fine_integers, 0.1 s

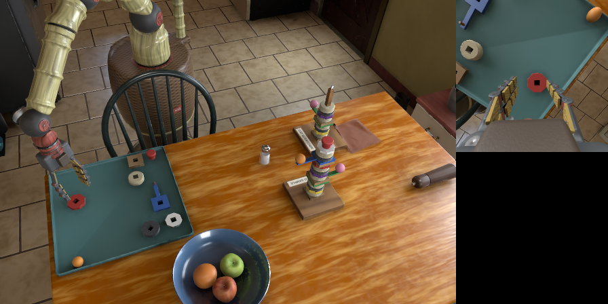R 435 -559 80, 16 8 -98, 32 -95 -2, 69. Base. Camera 1381 -679 1130, -53 43 -73, 63 78 1
43528,-55921,8022,-30417,-4933,-2656,6941,0,0,0

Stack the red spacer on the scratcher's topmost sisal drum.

43124,-57592,7191,-30520,-4932,-2647,6941,2,-2,-1
